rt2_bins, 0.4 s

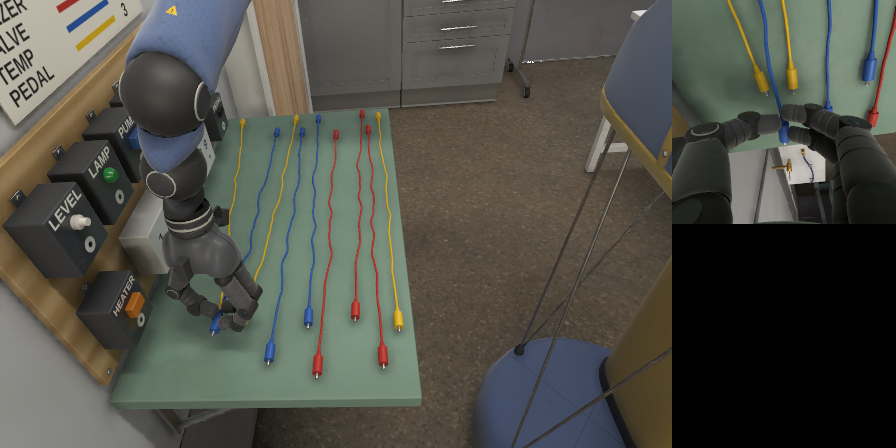R 783 129 858, 2 11 -99, -97 22 0, 2, tips 0 -15 158, 15 5 160, -15 15 161. Base. Camera 534 523 1410, 10 -73 -67, -99 -4 -9

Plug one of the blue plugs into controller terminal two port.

0 127 104 137 128 128 72 255 128 131 125 128 125 126 128 125 126 128 128 128
